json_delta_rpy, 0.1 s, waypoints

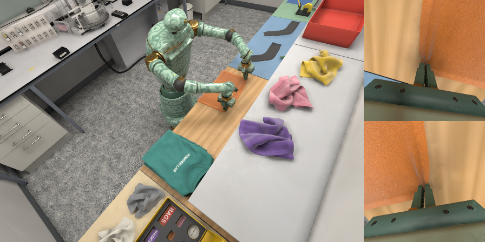R 658 -163 16, 0 1 -100, 100 0 0, 5. L 645 176 26, 14 1 -99, -99 0 -14, 4. Base. Camera 980 -900 1054, -42 39 -82, 80 59 -12

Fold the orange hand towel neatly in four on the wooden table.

{"right": {"position": {"x": -0.1, "y": -0.1, "z": -4.6}, "rotation": {"roll": 0.0, "pitch": 0.1, "yaw": 0.0}}, "left": {"position": {"x": 0.7, "y": -0.5, "z": -0.1}, "rotation": {"roll": 0.0, "pitch": 0.1, "yaw": -0.1}, "grip": 0.00}, "base": {"forward": -0.2, "left": -0.4, "turn_left": 0.0}}
